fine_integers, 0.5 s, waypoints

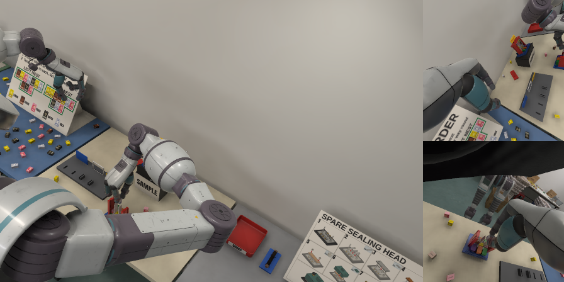R 470 -22 136, -6 0 -100, -98 17 6, 2, tips 22 38 154, 25 65 155, 9 56 81. L 618 355 319, 0 0 -100, -76 65 0, 16, tips 22 -32 153, 23 -84 155, 9 -54 93. Base. Camera -224 -643 1274, 69 30 -66, 53 -83 17
47007,-2183,13585,19980,-23699,-584,238,2160,3753,15385,2499,6489,15502,892,5574,8086,61846,35541,31936,13208,-28459,-8,1631,2156,-3226,15328,2317,-8355,15533,857,-5439,9263,0,0,0

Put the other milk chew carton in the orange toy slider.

46550,-2078,12695,19530,-24143,-510,0,2247,4646,15185,2516,6382,15402,894,5575,8075,61861,35526,31939,13207,-28459,-7,1632,2155,-3219,15329,2310,-8362,15534,853,-5486,9241,-8,14,0
